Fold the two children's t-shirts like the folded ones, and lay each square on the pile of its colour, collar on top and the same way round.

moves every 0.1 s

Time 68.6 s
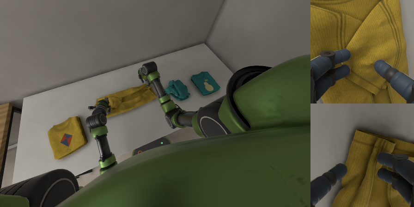C564 R478679381500600500571500430039t500471645i512528647m488528647e530648296 L412675328481588543502457590031t500524645i512476647m488477646e450652208

R488505492 L502488491498502500500
R495504488 L502488492497504500500
R502502484 L501488494495506501500
R506502481 L501488495494507501500
R508501480 L501488495493507501500
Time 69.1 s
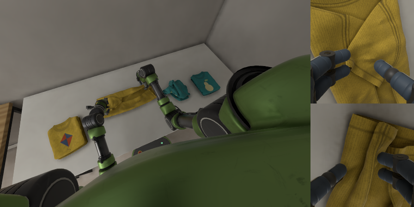C564 R476680377500600500571500430040t500471645i512528647m488528647e530649293 L413670325483590540507461592031t500524645i512476647m488477646e450653209

R509501480 L501489495493507500500
R509501479 L501489496493507500500
R510500479 L501489497493506500500
R510500479 L500489498493506500500
R510499480 L500488499493505499500
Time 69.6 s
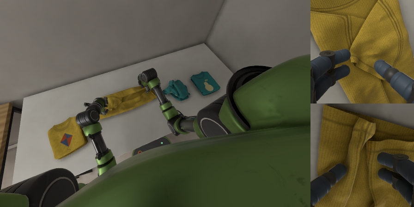C564 R479681369500600501571500430040t500471645i512528647m488528647e534651286 L413666323486593533515469594031t500524645i512477647m488477646e448653215

R510499480 L500488500493505499500
R510498480 L500488500493505499500
R510495481 L499486501492506499500
R511491482 L499484502491507498500
R512487484500499500500 L499482503490509498500
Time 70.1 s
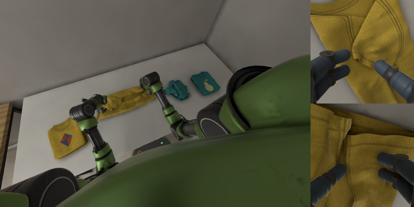C564 R482680362500600500571500430040t500471645i512528647m488528647e538653280 L413662324489596525521478595031t500524645i512477647m488477646e444654224

R514484487499498500500 L499481505490510497500
R517477497500493500500 L500480508490511497500
R520471506500488500500 L500480512490513497500
R523466513500484500500 L501479514490514497500
R524464516500482500500 L501479515490515497500
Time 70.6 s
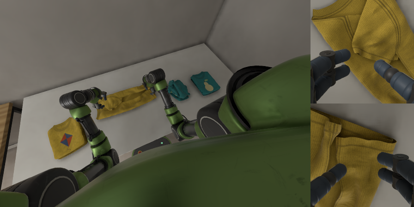C564 R488672360500600500576500436040t500471645i512528647m488528647e539653281 L413655326495599513534490593031t500524645i512477647m488477646e437652241

R524464517500482500500 L502478515490515497500
R523465517500482500500 L502479514490515497500
R517475512500487500500 L502484510493511498500
R510485506
hold
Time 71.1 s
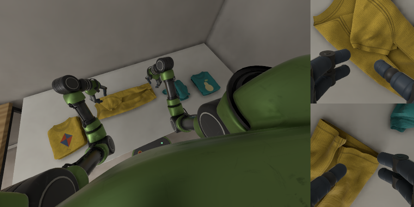C565 R497659366499600500589501455040t500471645i512528647m488528647e538651290 L413647332500600500552500586031t500524645i512477647m488477646e430647255

hold
hold
L500500499500500500500
hold
hold
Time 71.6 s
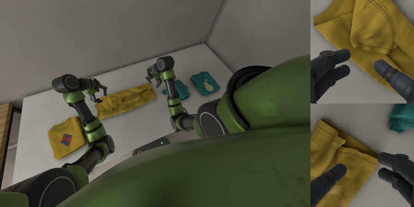C564 R497659366500600500589500455040t500471645i512528647m488528647e538651290 L413647332500600500552500585031t500524645i512477647m488477646e430647256

L499500499
hold
hold
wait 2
R515496505500501500500 L518503509500504500500t500505500i500495500m500495500
R530492510500502500500 L535506518500509500500
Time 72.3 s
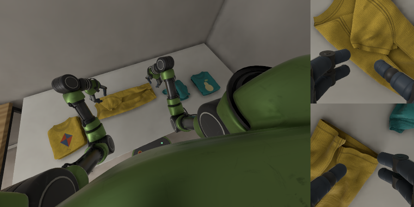C564 R497659366500600500589500455040t500471645i512528647m488528647e538651290 L413647332500600500552500585031t500524645i512476647m488477646e430647256

R542488515500503500500 L550509527500513500500i500496500
R548487517500504500500 L556510530500514500500
R548487518500504500500 L558510531500514500500
R548487517500504499500 L558510530500514500500
R548486517500503499500 L557510530501514500500
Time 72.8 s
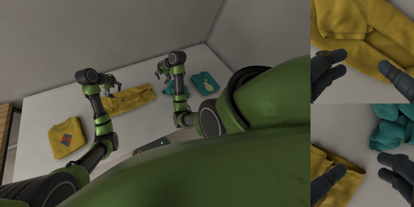C564 R515654373499600500587501451040t500471645i512528647m488528647e541649295 L434652344500600499567501574040t500529645i512472647m488472646e436646262

R548486517500504499500 L557510530501514500500
R548486517500504500500 L557509531501514499500
R547487517500504500500 L556510530500514499500
R543489515500503500500 L552513528500513500500
R538492513500503499500 L548517525500512501500
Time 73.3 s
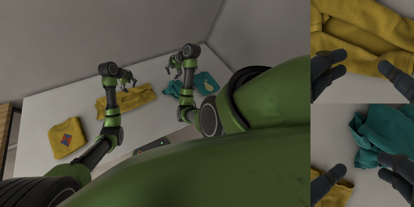C565 R534649380499600500585501447040t500471645i512528647m488528647e547647303 L456656356500600499580501560041t500529645i512472647m488472646e443642270

R532495510500503499500 L543520523500511502500
R529496509500504499500 L541521522500511502500
R528497509500504500500 L540522521499511502500
R528496509500504500500 L539523521499511502500
R527497509500503500500 L538523520499510502500
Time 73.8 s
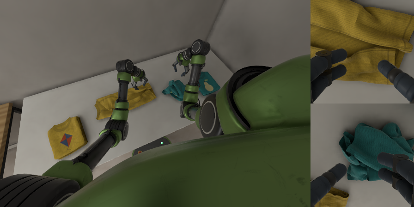C565 R546648385500600500582500443040t500471645i512528647m488528647e551645307 L473665365496600498588504547041t500529645i512472647m488472646e450637277

R525497507500503500500 L534523518499509502500
R519498506 L527524513
R513498504 L518525508
R508499502 L512526504
R506498501 L508525503
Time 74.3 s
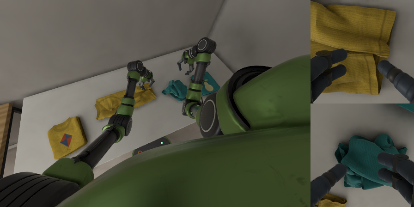C565 R553647387499600500580500440040t500471645i512528647m488528647e554643309 L483675371494600497591507540041t500529645i512472647m488472646e455633281

R504498500 L506518501
L503510500
hold
R500499499
hold
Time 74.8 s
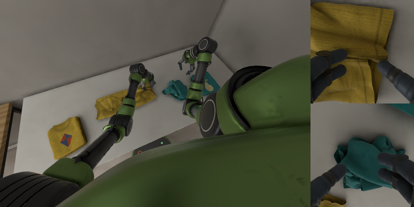C565 R555647388500600500580500440040t500471645i512528647m488528647e555643309 L485679371494600497591506540041t500529645i512472647m488472646e455633281

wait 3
L499498499
hold
hold
L499502498
L499505497
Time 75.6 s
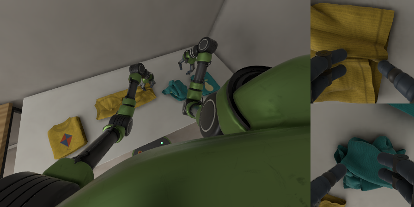C565 R555647388500600500580500440040t500471645i512528647m488528647e555643310 L485679371494600497591506540041t500529645i512472647m488472646e455633281

L499509497
L499509497
L499510497
L499510497
L499510497
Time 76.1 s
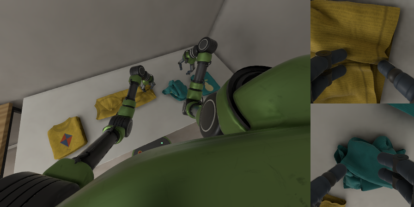C565 R555647388500600500580500440040t500471645i512528647m488528647e555643310 L485684371494600497591506540041t500529645i512472647m488472646e455634280

L499509498
hold
L500503499
R499499499
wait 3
L497501498t500496500i500505500m500504500
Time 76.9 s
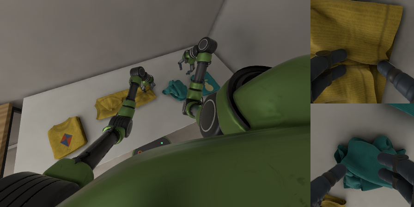C564 R555647388500600500580500440040t500471645i512528647m488528647e555643310 L485685371495600497591506540040t500529645i512472647m488472646e455634280

L496501497
L494501496i500505500m500504500
L494501496t500496500i500505500m500504500
L495501496i500505500m500504500
L495501497t500496500i500505500m500504500
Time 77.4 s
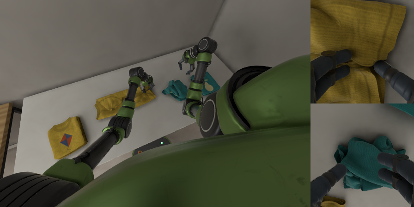C564 R555647388500600500580500440040t500471645i512528647m488528647e555643310 L483685370495600498591506540029t500523645i512479647m488477646e454635279

L495501497t500497501i500505500m500504501
L495501497t500497501i500505500m500504501
L495501496t500496500i500505500m500504500
L494501496t500495500i500505500m500506500
L494501496t500495500i500505500m500506500
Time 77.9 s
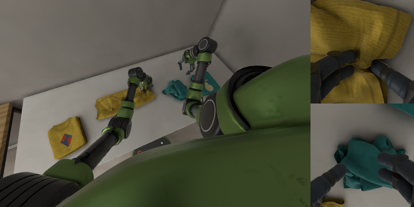C564 R555647388500600500580500440040t500471645i512528647m488528647e555643310 L482685369495600498591506540018t500519645i512485647m488483647e453636279

L494501496t500496500i500505500m500505500
L495501496t500496500i500505500m500505500
L495501497t500495500i500505500m500506500
L495501497i500506500
L495501497t500495500i500506500m500506500
